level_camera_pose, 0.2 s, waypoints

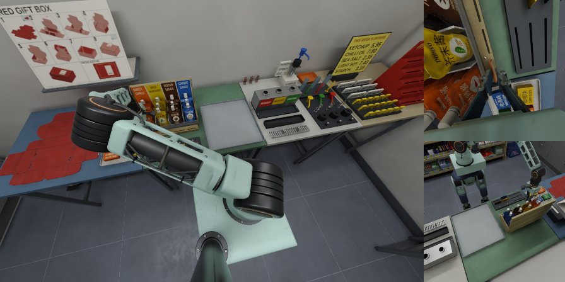R -361 681 461, -1 100 5, 21 5 -98, 13. Base. Camera 758, 0 87 50, 100 0 0
R410670365499600505521505402013 B500500500

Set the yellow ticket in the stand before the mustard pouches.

R429666355499600504521505402017
